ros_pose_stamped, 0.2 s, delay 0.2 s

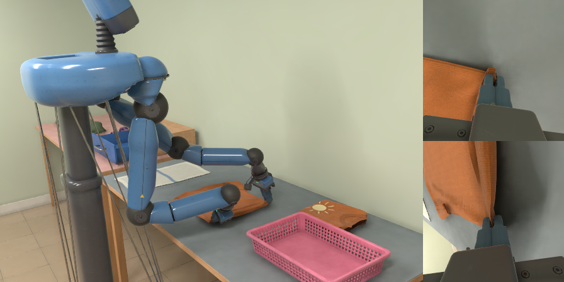R 342 -149 30, 13 70 -70, 5 -71 -70, 4. L 622 -143 34, 34 5 -94, 1 -100 -5, 4. Base. Camera -479 -1469 759, 51 82 -25, 84 -54 -6
right_pose: {position: {x: 0.3419, y: -0.1494, z: 0.0302}, orientation: {x: -0.923, y: 0.002, z: -0.070, w: 0.379}}
right_gripper: {position: 0.0040}
left_pose: {position: {x: 0.6218, y: -0.1430, z: 0.0341}, orientation: {x: -0.984, y: 0.002, z: -0.174, w: 0.027}}
left_gripper: {position: 0.0041}
base: {forward: 0.0000, left: 0.0000, turn_left: 0.000}

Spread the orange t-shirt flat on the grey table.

right_pose: {position: {x: 0.3414, y: -0.1528, z: 0.0279}, orientation: {x: -0.924, y: 0.002, z: -0.069, w: 0.375}}
right_gripper: {position: 0.0000}
left_pose: {position: {x: 0.6217, y: -0.1463, z: 0.0317}, orientation: {x: -0.984, y: 0.002, z: -0.174, w: 0.027}}
left_gripper: {position: 0.0057}
base: {forward: 0.0002, left: -0.0002, turn_left: 0.000}
